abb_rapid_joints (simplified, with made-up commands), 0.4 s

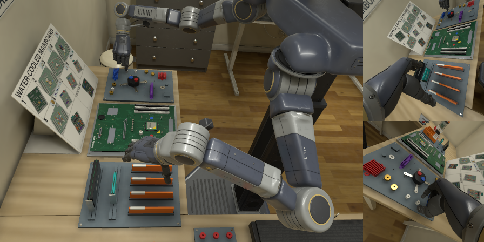R joints 43 60 -50 35 77 -96 -107, 532 -355 36, 0 0 -100, 0 100 0, 11, tips 15 28 125, 15 65 125, 6 43 74, -10 40 66, -21 39 60. L joints 87 62 -73 108 86 -81 -30, 412 309 192, 0 0 -100, -71 70 0, 96, tips 15 12 123, 21 -106 124, 4 -106 125, -13 -107 122, -28 -104 102. Torso joints 608. Base. Camera 424 746 825, -12 -69 -72, -99 6 10
T_ROB_R: MoveAbsJ [43.0,59.9,-50.2,34.6,77.3,-95.6,-106.9], v10, fine, tool0;
T_ROB_R: g_MoveTo 11.2;
T_ROB_R: Set_thumb [14.8,28.2,124.6];
T_ROB_R: Set_index [15.1,65.2,125.3];
T_ROB_R: Set_middle [6.3,43.4,74.0];
T_ROB_R: Set_ring [-9.7,40.3,66.1];
T_ROB_R: Set_little [-21.0,39.2,59.6];
T_ROB_L: MoveAbsJ [86.5,62.0,-72.6,107.6,85.7,-81.3,-30.4], v10, fine, tool0;
T_ROB_L: g_MoveTo 96.0;
T_ROB_L: Set_thumb [15.0,12.0,123.1];
T_ROB_L: Set_index [21.1,-105.6,124.2];
T_ROB_L: Set_middle [4.0,-106.2,125.3];
T_ROB_L: Set_ring [-12.5,-106.9,121.5];
T_ROB_L: Set_little [-28.2,-104.4,102.2];
Set_torso [608.2];
Set_base [0.0,0.0,0.0];

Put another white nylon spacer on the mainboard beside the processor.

T_ROB_R: MoveAbsJ [42.5,59.8,-50.2,33.4,77.2,-95.0,-107.7], v20, fine, tool0;
T_ROB_R: Set_thumb [14.9,28.0,124.7];
T_ROB_R: Set_index [14.8,64.8,125.7];
T_ROB_R: Set_middle [6.1,43.7,73.3];
T_ROB_R: Set_ring [-9.8,40.6,65.4];
T_ROB_R: Set_little [-21.6,39.3,59.5];
Set_base [0.0,-0.1,0.0];
